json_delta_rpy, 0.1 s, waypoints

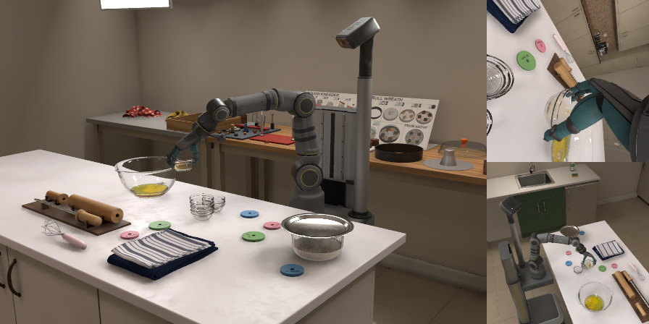R 446 -243 173, -14 -35 -93, 93 -38 1, 72, tips 15 -5 104, 18 79 105, 3 81 105. Base. Camera 1689 1072 614, -74 -63 -24, -64 77 -2

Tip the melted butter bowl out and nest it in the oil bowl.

{"arm": {"position": {"x": 14.6, "y": 77.0, "z": -26.6}, "rotation": {"roll": -12.1, "pitch": 5.0, "yaw": 9.5}, "grip": 0.72, "thumb": {"thumb_x": 0.8, "thumb_y": 16.3, "thumb_z": 2.0}, "index": {"index_x": -0.1, "index_y": -7.9, "index_z": 0.8}, "middle": {"middle_x": 0.6, "middle_y": -7.2, "middle_z": -0.1}}, "base": {"forward": -0.1, "left": 0.5, "turn_left": 0.0}}
